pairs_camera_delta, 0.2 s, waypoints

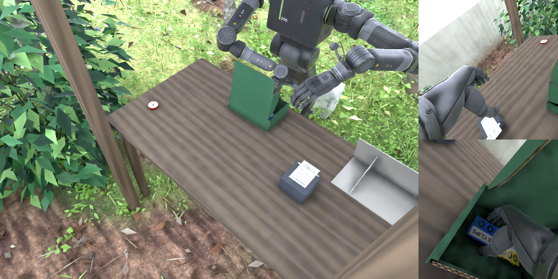R 281 -135 1499, 0 64 77, -68 57 -46, 72, tips 15 3 124, 21 90 125, 4 90 125, -13 91 122, -28 93 108. L 345 -147 1082, -24 57 78, 91 -15 39, 72, tips 15 -3 124, 21 -90 125, 4 -90 125, -12 -91 122, -27 -93 108. Base. Camera 1898, -1 -64 -77

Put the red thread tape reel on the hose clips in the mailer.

R: position x=+0 y=-14 z=-16 grip=+1 thumb thumb_x=+0 thumb_y=+0 thumb_z=+0 index index_x=+0 index_y=+0 index_z=+0 middle middle_x=+0 middle_y=+0 middle_z=+0 ring ring_x=+0 ring_y=+0 ring_z=+0 little little_x=+0 little_y=+0 little_z=+0 | L: position x=+0 y=+0 z=+0 rotation rx=-0.1 ry=+0.0 rz=+0.0 thumb thumb_x=+0 thumb_y=+0 thumb_z=+0 index index_x=+0 index_y=+0 index_z=+0 middle middle_x=+0 middle_y=+0 middle_z=+0 ring ring_x=+0 ring_y=+0 ring_z=+0 little little_x=-1 little_y=+1 little_z=+0 | base forward=+0 left=+0 turn_left=+0.0
